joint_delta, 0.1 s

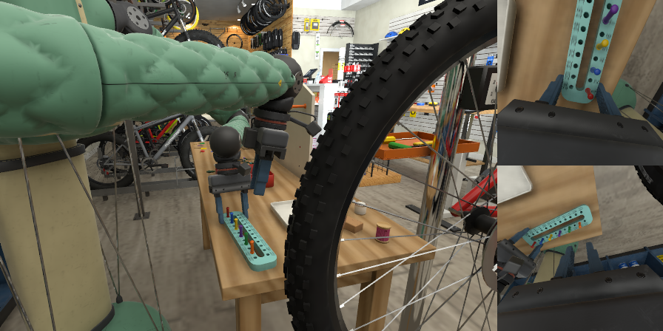R joints 71 26 -86 106 80 -98 43, 654 12 169, -15 -11 -98, 60 -80 0, 24. L joints 28 48 -62 128 39 -81 25, 526 133 16, 18 -17 -97, -68 -73 0, 59. Torso joints 796. Camera 864 -453 362, -42 86 -28, 90 44 -1

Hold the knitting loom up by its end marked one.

L500500500500500499500490
